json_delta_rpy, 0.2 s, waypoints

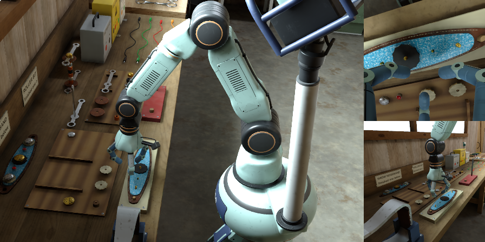R 366 -68 55, -1 0 -100, 81 59 -1, 49, tips 0 -33 134, 28 16 133, -28 16 133. Base. Camera 379 1095 1090, -12 -80 -59, -99 9 8

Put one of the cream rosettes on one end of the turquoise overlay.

{"arm": {"position": {"x": 48.1, "y": 26.3, "z": -1.8}, "rotation": {"roll": 0.1, "pitch": -0.1, "yaw": -0.3}, "thumb": {"thumb_x": 0.0, "thumb_y": 0.1, "thumb_z": -0.4}, "index": {"index_x": 0.0, "index_y": -0.1, "index_z": 0.2}, "middle": {"middle_x": -0.5, "middle_y": 0.5, "middle_z": 0.5}}, "base": {"forward": 0.1, "left": 0.2, "turn_left": 0.0}}
